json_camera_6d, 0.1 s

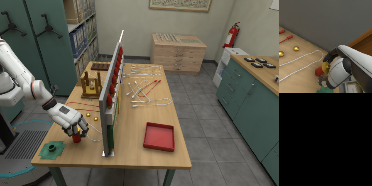R -347 208 866, -6 82 57, 98 15 -11, 64, tips 21 24 177, 33 109 178, 9 109 178, -14 57 94, -30 55 85. Base. Camera 753, 6 -82 -57
{"arm": {"position": [-0.347, 0.208, 0.866], "rotation": [0.179, -0.551, 0.815, 0.982, 0.154, -0.111], "gripper": 0.064, "thumb": [0.021, 0.024, 0.177], "index": [0.033, 0.109, 0.178], "middle": [0.009, 0.109, 0.178], "ring": [-0.014, 0.057, 0.094], "little": [-0.030, 0.055, 0.085]}, "base": [0.000, 0.000, 0.000]}

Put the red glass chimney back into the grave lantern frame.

{"arm": {"position": [-0.347, 0.208, 0.865], "rotation": [0.179, -0.550, 0.815, 0.982, 0.154, -0.112], "gripper": 0.057, "thumb": [0.021, 0.031, 0.177], "index": [0.033, 0.104, 0.178], "middle": [0.009, 0.104, 0.178], "ring": [-0.014, 0.057, 0.094], "little": [-0.030, 0.055, 0.085]}, "base": [0.000, 0.000, 0.000]}
